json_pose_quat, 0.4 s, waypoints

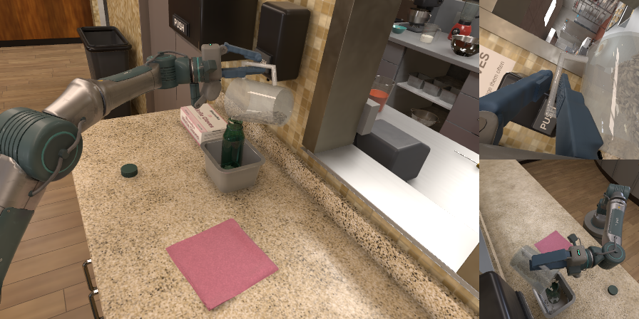R 777 328 379, 92 -37 10, 3 -18 -98, 13. Camera 304 -372 668, 44 69 -57, 87 -48 9
{"arm": {"position": [0.777, 0.328, 0.379], "rotation": [0.366, -0.417, 0.525, -0.645], "gripper": 0.013}}

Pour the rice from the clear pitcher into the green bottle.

{"arm": {"position": [0.778, 0.330, 0.380], "rotation": [0.363, -0.425, 0.522, -0.644], "gripper": 0.000}}
